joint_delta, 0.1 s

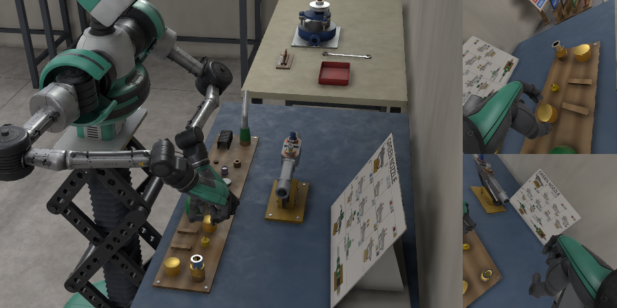R joints 94 101 -93 114 98 -53 -16, 412 -410 1044, 0 0 -100, 90 43 0, 27, tips 16 17 107, 16 76 107, 6 44 74, -10 40 66, -21 39 60. L joints 55 14 -92 106 21 -65 56, 327 -152 857, 2 -2 -100, -72 70 -2, 52, tips 15 -13 124, 23 -80 126, 6 -80 125, -10 -40 66, -22 -39 59. Torso joints 329. Base. Camera 731 -1568 1969, -19 83 -53, 98 21 -3

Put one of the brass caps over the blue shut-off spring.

R500500500500499500501501t499500500i500500500m500500500r500500500l500500500 L496499498494496505500501t500500500i500500500m500500500r500500500l501500500 B500500500
